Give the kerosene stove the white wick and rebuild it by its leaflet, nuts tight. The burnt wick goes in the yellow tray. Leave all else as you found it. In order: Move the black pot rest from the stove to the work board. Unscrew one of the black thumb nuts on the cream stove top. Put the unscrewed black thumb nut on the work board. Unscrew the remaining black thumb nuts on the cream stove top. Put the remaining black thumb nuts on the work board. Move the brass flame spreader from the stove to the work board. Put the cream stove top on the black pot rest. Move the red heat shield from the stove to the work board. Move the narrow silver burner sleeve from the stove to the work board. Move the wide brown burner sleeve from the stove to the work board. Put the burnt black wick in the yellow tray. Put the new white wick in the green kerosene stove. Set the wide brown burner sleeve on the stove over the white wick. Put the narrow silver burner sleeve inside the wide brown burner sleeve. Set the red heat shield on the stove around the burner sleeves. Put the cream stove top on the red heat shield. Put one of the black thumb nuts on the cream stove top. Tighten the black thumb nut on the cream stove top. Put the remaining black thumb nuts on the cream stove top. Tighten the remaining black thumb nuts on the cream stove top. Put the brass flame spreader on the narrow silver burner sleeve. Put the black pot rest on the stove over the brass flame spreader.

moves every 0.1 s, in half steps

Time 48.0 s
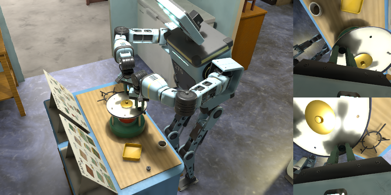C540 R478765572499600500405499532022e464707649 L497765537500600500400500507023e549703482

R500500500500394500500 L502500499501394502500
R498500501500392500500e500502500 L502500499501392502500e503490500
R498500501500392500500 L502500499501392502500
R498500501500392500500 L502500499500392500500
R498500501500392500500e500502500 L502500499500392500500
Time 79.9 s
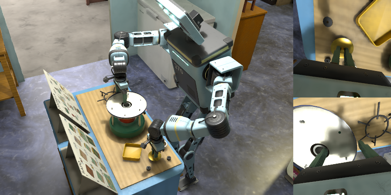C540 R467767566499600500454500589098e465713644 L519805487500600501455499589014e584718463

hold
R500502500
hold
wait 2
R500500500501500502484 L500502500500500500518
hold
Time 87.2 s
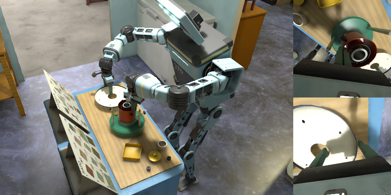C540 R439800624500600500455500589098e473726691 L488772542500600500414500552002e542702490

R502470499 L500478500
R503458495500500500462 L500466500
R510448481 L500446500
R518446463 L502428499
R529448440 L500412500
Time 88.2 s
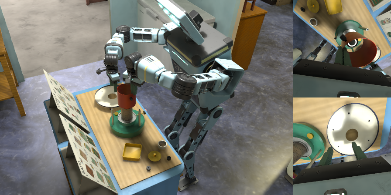C540 R454773594499600500455500589060e466717673 L489739539500600500414500552002e546686490

R544452411 L506480428e533496468
R544456411 L506494404
R544458408 L507512396
R546464407 L508528397
R547474405 L509544401
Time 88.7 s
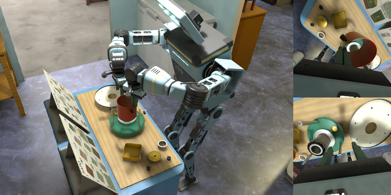C540 R466762569500600500455500589060e464712649 L491741513500600501414500552002e558690479

R544484405 L508552406
R543496412e520492411 L506556407
R538504425e522494425 L506558407
R526510451 L509558407
R513516475 L507556408
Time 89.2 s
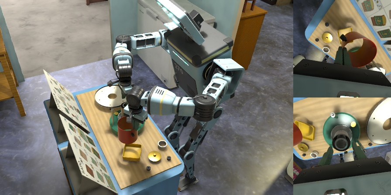C540 R476762550500600500455500589060e469711628 L493757487500600501414500552002e567699471

R503512492 L507558408e521526484
L507558408
R500500500500498500500 L507556408
L507558411500502500500
L507564420
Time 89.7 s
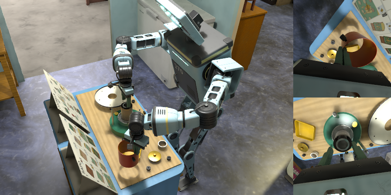C540 R476763549500600500454500589060e469712626 L495772464500600501415500552002e571708468

L504564435
L503550460
L503536482
L500518494
hold
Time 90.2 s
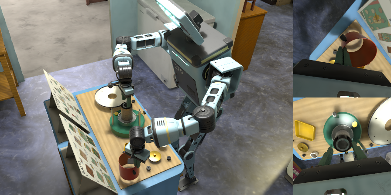C540 R476763549500600500454500589060e469712626 L496785454500600500415500552002e570714468

hold
hold
R501506502 L500504500
R501512502 L500510500
R501522502 L500518500
R501526502 L500520500
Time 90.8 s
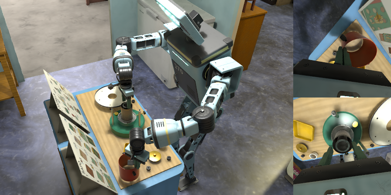C540 R476767549500600500454500589060e469714627 L496788454500600500415500553002e569716468

R500520503 L500516500
R498512501 L500508500
R500506500
L501502502
L501502502500500500500
hold
L500502500
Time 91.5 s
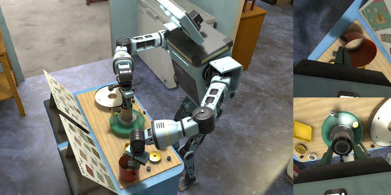C540 R476769550499600500454500589060e469715627 L496789454499600500415499552002e569717468

R500502500500500500460 L500504500500500500513
R500502500500500500460
R500502500500500500460
R500502500500500500490
R500500500500500500490 L500496500
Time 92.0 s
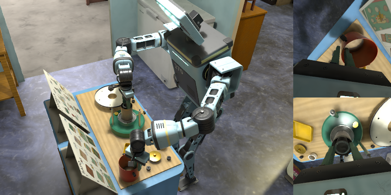C540 R476769550499600500454499589047e469715627 L496790454499600500415499552015e569717468

R500498500500500500490 L500492500
R500492500 L499486498
R500480500 L500472500
R500470500 L500460503500500500540
R500456500e502472499 L495454518500504500540
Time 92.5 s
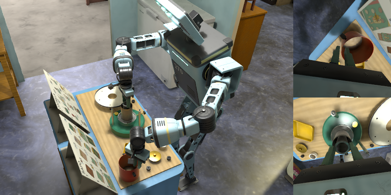C540 R476765550499600500454499589046e469713627 L496784455499600500415499552023e570714468

R500442500e502464499 L493456538500506500540
R500426500e503458497 L487464564500510500540e494472502
R500420500e505458496 L483474587500514500530
R497426500e506462498 L479474601500516500500
R493442501e506468498 L480476605500518500500
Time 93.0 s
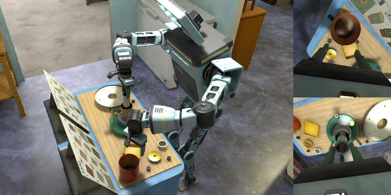C540 R476746550499600500454500589046e470703626 L492774473499600500421499561082e568708469

R477464510 L480478605500518500500
R453482520 L479478604502518499500
R430506529 L478478605502516499500
R417526536 L479476606500516500500
R420550536 L479476606500518500500
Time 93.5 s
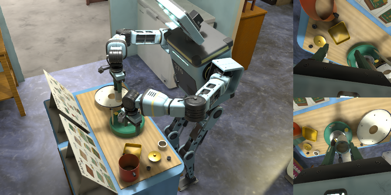C540 R462744556500600500454500589046e468702632 L486768502500600500432500573082e558704475

R429566531 L480478605500518500500
R434580528500502500500 L480480605500516500500
R439586527e493538522 L480482605502516499500e449484550
R440588526 L479484606502518499500
R445586525 L479486604501518502500
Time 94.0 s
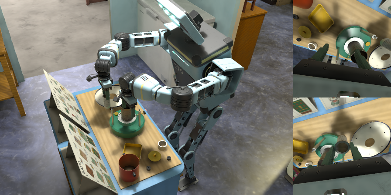C540 R444765563500600500455500589046e466713637 L481763531500600500445500584082e543701488

R452588521 L483496592501516502500
R461580516 L485504577500512500500
R475560511 L491512550500508500500
R488538505 L496514525
R496516501
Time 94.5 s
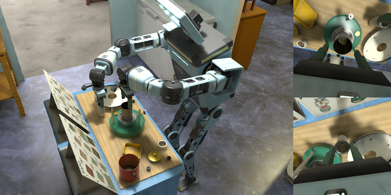C540 R434784568500600500455500589046e467723638 L477764549500600499454500589082e535702499

L501504502
hold
hold
R500500500
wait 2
L499500498
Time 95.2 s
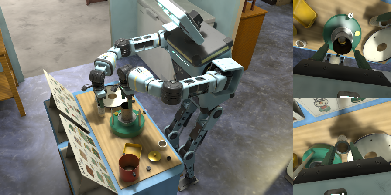C540 R435785568500600500455500589046e467723638 L477764549500600500454500589082e535702499

hold
hold
hold
R500504500 L500508500
R502510499 L500520500
R502520499 L500534500
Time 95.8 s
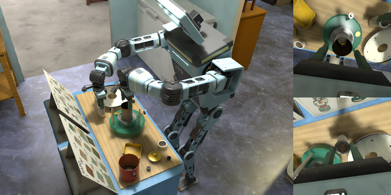C540 R435786567500600500455500589046e467724638 L477767549500600500454500589082e535703499

R500524500e500504497 L500540500
R500518500 L501532502
R500508500 L501518502
R500504500 L500506500
R500502500
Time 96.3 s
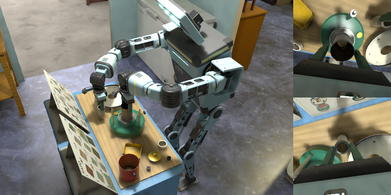C540 R435790567500600500455500589046e467725637 L477773549500600500454500589082e534707499

hold
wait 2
R500500500500500500513 L500500500500500500460
L500500500500500500460
L500500500500500500460
L500500500500500500490
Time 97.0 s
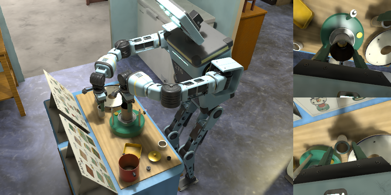C540 R435790567500600500455500589059e467725637 L477774549500600500454500589067e534707499

L500498500500500500490
R500494500 L500496500500500500490
R500488500 L500490500
R500476500 L500478500
R500470500 L500468500
R500474500 L500458500e503472500
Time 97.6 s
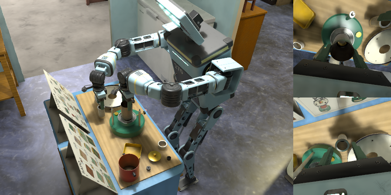C540 R435786567500600500455500589059e467723638 L477770549500600500454500589067e534705499

R501484502 L502454499e504468502
R501496502 L502448496
R500502500 L503442495
R503508500500502500500 L511434488
L521422479
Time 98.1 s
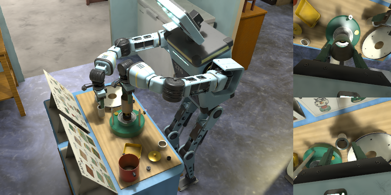C540 R435784567500600500456500590059e467722638 L478754548500600500454500589067e537696498

L532420467
R500500500 L544430456
L556452443
L565478432
L570498428e569500437
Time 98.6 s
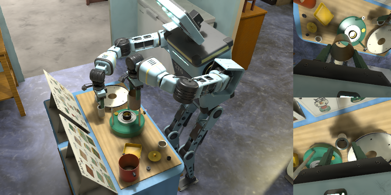C540 R435784567499600500456500590059e467722638 L492739534499600500454500589067e550690485

L568514432e572508440
L556540446e557522453
L541566459499502498500e542534463
L529590469e529542472
L523602477e524546476
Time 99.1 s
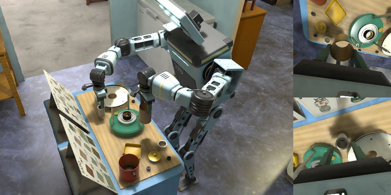C540 R435784567499600500456500590059e466722638 L506753521500600500455500589067e565697472

L520604480
L521604482
L520600483
L515590484
L511566491
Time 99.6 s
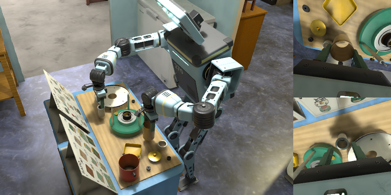C540 R435784567499600500456500590059e467722638 L511780516500600500455500589067e569710469

L505540496
L502518499
Le500496500
hold
hold
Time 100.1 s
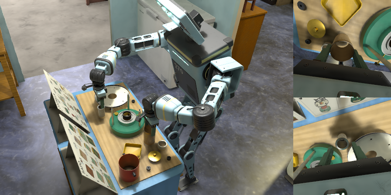C540 R435783567499600500456500590059e467722638 L512786515500600500455500589067e569713468

hold
hold
L498504501
L498510501
L500518500503500500500
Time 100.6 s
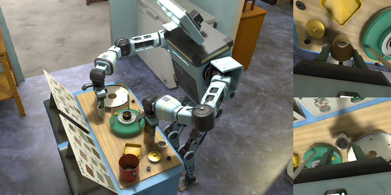C540 R435784567499600500456500590059e467722638 L511788515500600500455500589067e569713469

L500522500
L502520499
L500510500
L500504500
hold
hold
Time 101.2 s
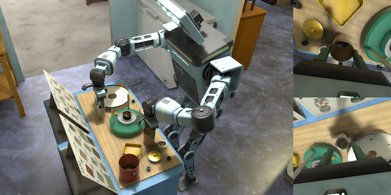C540 R435783567499600500456500590059e467722638 L511791515500600501455499589067e569715469

L500502500500500500515
hold
hold
hold
L500496500
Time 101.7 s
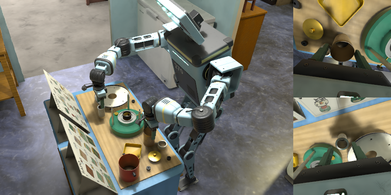C540 R435784567499600500456500590059e467722638 L511791515500600500455500589082e569715469

L500490500
L500478500
L500464500
L498446501500500500460
L494432505500500500460
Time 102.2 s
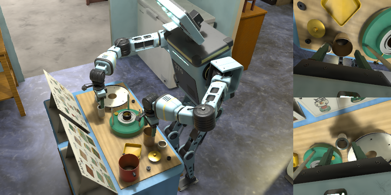C540 R435784567499600500456500590059e467722638 L511785515500600501455499589082e570712468

L488418511499500498460e490456506
L480408517499500498460e479450513
L468412528500500500465e472452519
L458430540
L444460552
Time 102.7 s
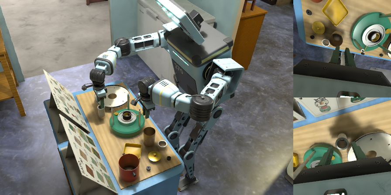C540 R435783567499600500456500590059e467722638 L504761522500600500455499589017e563700473

L434496561
L429526565
L433550564
L442566556500498500500
L447574549
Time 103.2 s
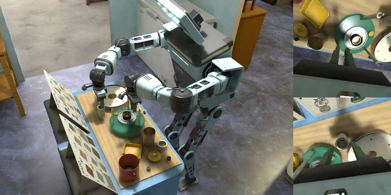C540 R435784568499600500456500590059e467722638 L486769538501600500454500589017e543705488

L459570538
L474556525
L486536512
hold
L500504500
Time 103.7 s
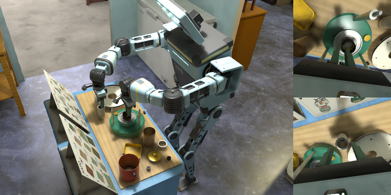C540 R435784567499600500456500590059e467722638 L480781544500600500454500589017e537712495

hold
hold
L500506500
L499514498e500500500
L499526498
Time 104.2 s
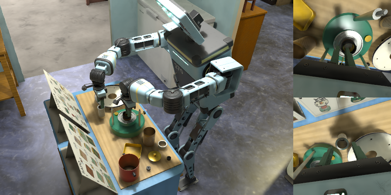C540 R435784567499600500456500590059e467722638 L480783544500600500454500589017e537713495

L500530500
L503524500
L500512500
L500504500
hold
L500500500
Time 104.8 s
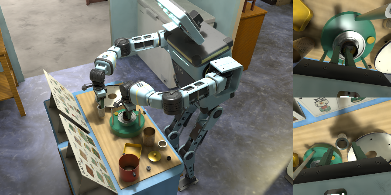C540 R435784567499600500456500590059e467722638 L480788544500600500454500589017e536715496

hold
L500500500500500500497
L500500500500500500496
hold
L500500500500500500497
hold
